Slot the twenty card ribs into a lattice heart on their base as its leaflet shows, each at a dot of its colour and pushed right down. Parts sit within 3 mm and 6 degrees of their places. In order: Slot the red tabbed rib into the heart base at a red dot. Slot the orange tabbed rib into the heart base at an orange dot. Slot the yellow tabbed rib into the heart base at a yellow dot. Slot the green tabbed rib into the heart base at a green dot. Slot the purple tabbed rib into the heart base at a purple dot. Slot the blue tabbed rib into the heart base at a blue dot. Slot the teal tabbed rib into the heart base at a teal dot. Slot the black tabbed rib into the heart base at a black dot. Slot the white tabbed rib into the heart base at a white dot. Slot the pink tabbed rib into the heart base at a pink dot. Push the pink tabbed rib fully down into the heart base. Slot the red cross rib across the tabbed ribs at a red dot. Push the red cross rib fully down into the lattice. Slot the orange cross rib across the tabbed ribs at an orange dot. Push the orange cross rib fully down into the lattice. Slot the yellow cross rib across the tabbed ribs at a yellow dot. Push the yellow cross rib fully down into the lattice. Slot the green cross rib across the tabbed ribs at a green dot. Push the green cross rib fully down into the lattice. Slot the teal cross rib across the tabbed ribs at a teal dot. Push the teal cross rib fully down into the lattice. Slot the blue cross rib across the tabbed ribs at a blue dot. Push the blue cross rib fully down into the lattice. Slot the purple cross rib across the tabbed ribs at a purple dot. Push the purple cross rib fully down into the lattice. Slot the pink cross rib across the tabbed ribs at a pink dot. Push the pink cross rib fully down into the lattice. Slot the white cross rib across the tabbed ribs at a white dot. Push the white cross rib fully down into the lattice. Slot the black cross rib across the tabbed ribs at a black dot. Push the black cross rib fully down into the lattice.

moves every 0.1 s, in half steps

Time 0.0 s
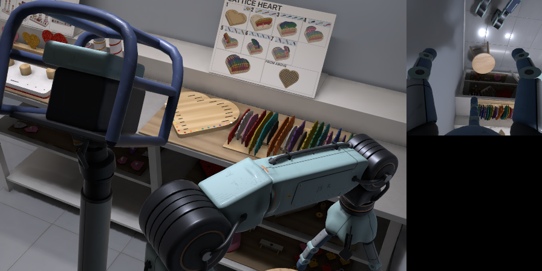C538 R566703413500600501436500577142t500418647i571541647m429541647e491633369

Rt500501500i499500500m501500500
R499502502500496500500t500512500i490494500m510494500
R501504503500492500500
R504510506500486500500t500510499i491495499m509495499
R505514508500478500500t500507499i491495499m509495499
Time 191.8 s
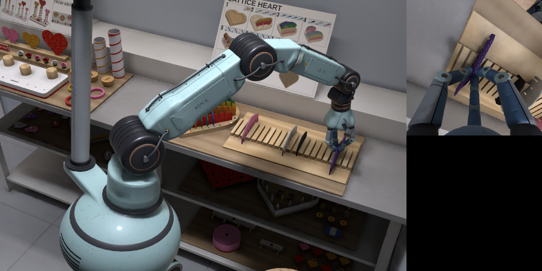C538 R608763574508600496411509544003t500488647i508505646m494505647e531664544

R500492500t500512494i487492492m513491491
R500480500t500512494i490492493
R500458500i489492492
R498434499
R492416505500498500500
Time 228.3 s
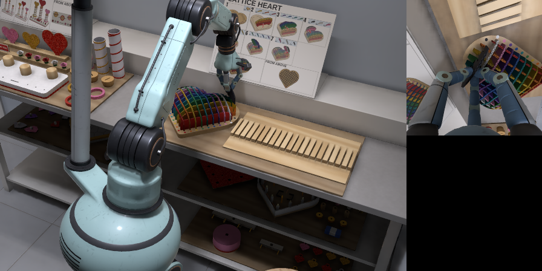C538 R522750644507600503406508468000t500489646i505504646m494504646e489647571

hold
hold
hold
R502504501499498502500
R502508501499498504500
R500514500
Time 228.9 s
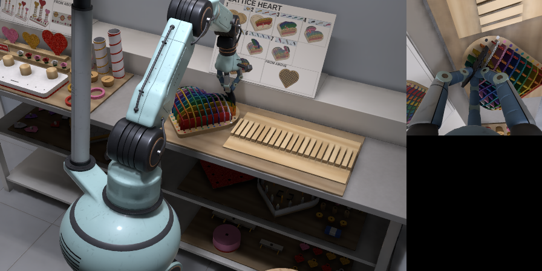C538 R522752644506600503406507467000t500489646i505504646m494504646e490648571

R500520500
R500526500
R500530500
R500524500
R500514500
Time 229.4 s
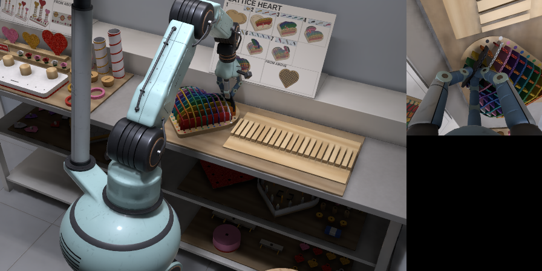C538 R522758644506600502406506467000t500489646i505504646m494504646e491651574

hold
hold
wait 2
Rt500506497i494496496m506496496
Rt500499500i499500500m501500500
Rt500498500i502501500m498501500
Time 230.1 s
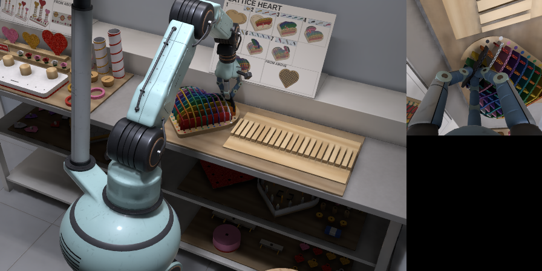C538 R522759644506600503406506467001t500489647i506504646m494504646e491651574

Rt500496500i503502500m496502500
Rt500493500i508504500m492505500
Rt500493499i508504500m491505500
Rt500497500m494503501
hold
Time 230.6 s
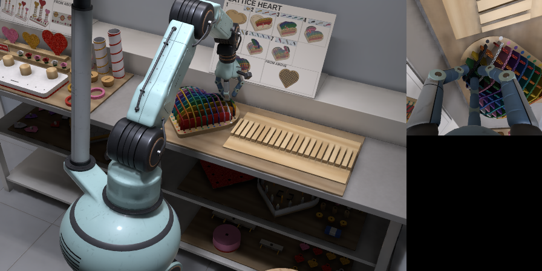C538 R522759644506600503406506467020t500480646i514509646m485509646e491651574

Ri502501500
R498502499m499500500
R498494499499500502500
R498478499
R507474503
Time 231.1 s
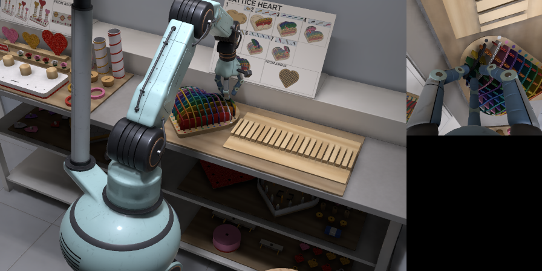C538 R522756644505600502406506467022t500481647i516510646m484509646e491650573

R519486507
R521502508
R509516504
R502522501
R500524500
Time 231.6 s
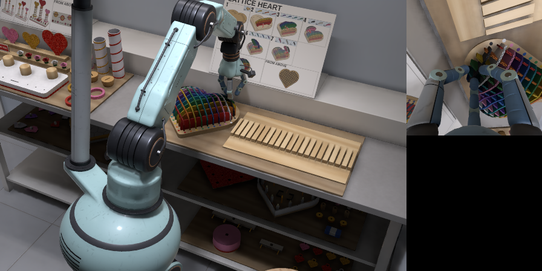C538 R525758645505600502406505467022t500481647i516510646m484509646e492652574

R500520500
R500514500
R501510498
Ri500500501
hold
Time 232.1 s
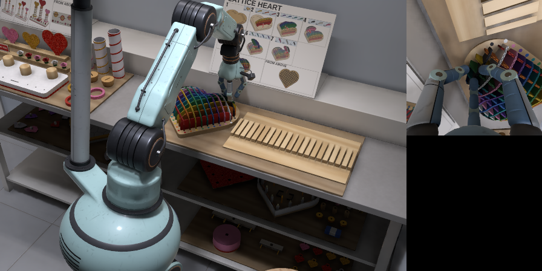C538 R525760645505600503406505467021t500481647i516509646m484508646e493653575

Rm499501502
R500508500i501501502m500502502
hold
hold
Ri502501501m499502501
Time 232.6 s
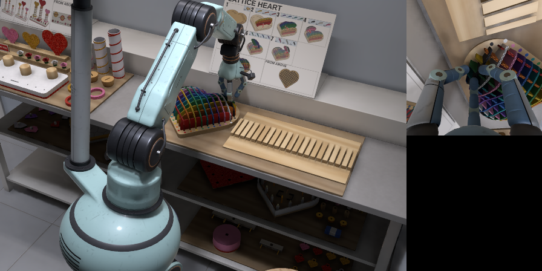C538 R525760645505600502406505467021t500481647i516509647m484509646e493653575

R502502501t500489500i513507501m488509501
R502488501t500477500i527515500m474517500
R500462500t500469500i539522497m462523497
R496432499i528516497m470517497
R489416494i509505499m490505499
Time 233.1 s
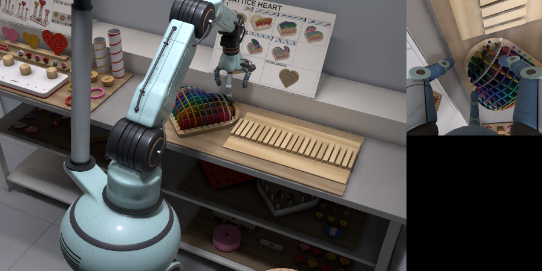C538 R524749645505600503406506467097t500449647i551529645m449531645e491650572

R476416485i497499501m502498501
R457430473i495497501m506496501
R439448462m504497501
R429462456i498499500
R423470454
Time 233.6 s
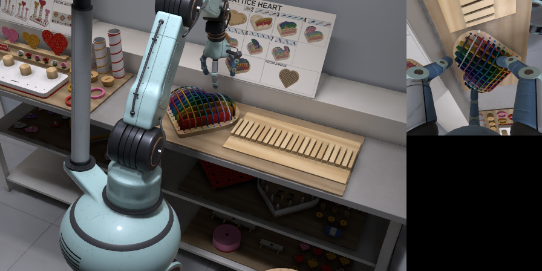C538 R510734636506600503406506467091t500447647i547527646m454527647e483635561

R423474454
R422476452
R426478453
R430478459
R442482466
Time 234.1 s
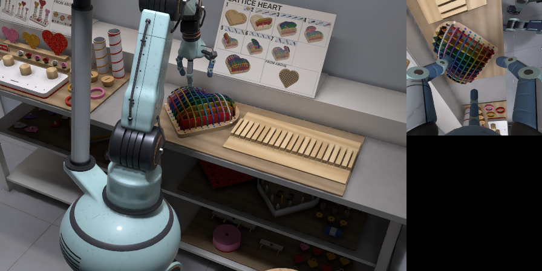C538 R489727623506600503406506467090t500447647i546527646m454526647e474625547

R458488476
R477494487
R491498495
hold
hold
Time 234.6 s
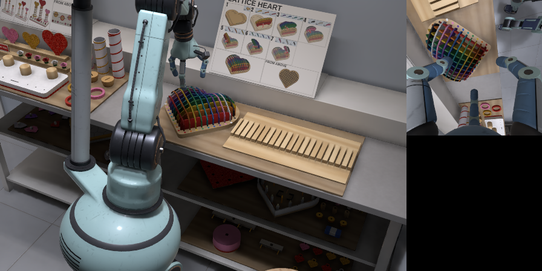C538 R485726621505600502406505467090t500447647i546527646m454526647e472623543

hold
hold
hold
hold
hold
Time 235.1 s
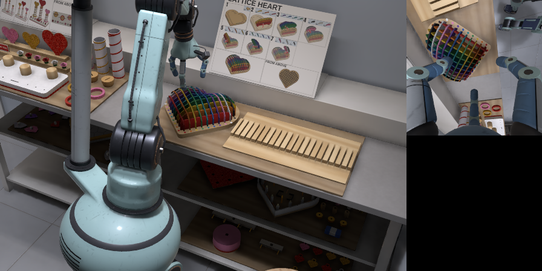C538 R485726621505600502406505467090t500447647i546527646m454526647e472623543

done
